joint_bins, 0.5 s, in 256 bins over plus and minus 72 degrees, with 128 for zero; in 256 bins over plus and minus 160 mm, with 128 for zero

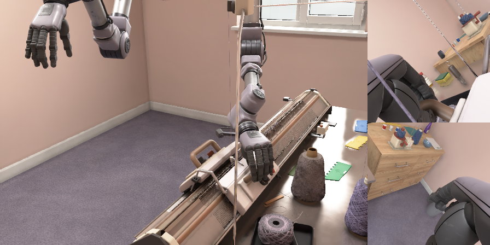R joints 32 4 109 4 -104 1, 568 -290 475, 0 0 -100, 100 0 0, 96, tips 15 -12 123, 26 105 124, 5 106 125, -16 106 122, -40 102 103. L joints 5 0 74 122 17 -120, 580 230 142, 53 17 -83, -81 -18 -56, 0, tips 10 -35 123, 21 -52 125, 5 -47 123, -11 -47 122, -28 -49 110. Torso joints 744. Base. Camera 1450 169 666, -91 -14 -38, -14 99 -4

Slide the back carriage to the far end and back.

128 128 128 128 128 128 255 128 128 128 128 128 128 128 128 128 128 128 128 128 128 128 150 120 100 96 129 154 0 128 128 128 128 128 128 128 128 128 128 128 128 128 128 128 128 128 128 128
